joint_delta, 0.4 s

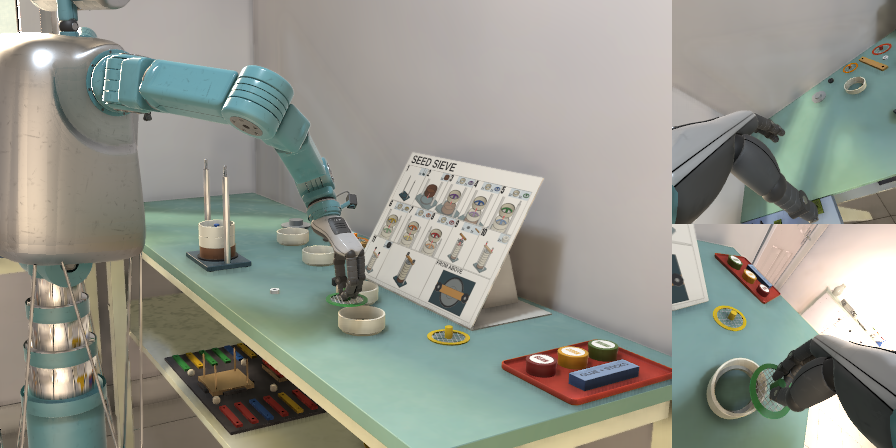R joints 86 85 -115 112 50 -87 145, 308 -544 844, 0 0 -100, -27 -96 0, 7, tips 15 35 124, 23 58 125, 6 57 125. L joints 119 94 -94 127 79 -74 35, 410 400 1099, 0 0 -100, -100 0 0, 96, tips 15 12 123, 24 -106 124, 7 -106 125. Torso joints 317. Base. Camera -677 -1533 1273, 68 70 -21, 72 -69 0

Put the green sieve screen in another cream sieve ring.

R478424510405523530494493t500508498i500496499m500497499 L500500500500500500500500t500500500i500500500m500500500
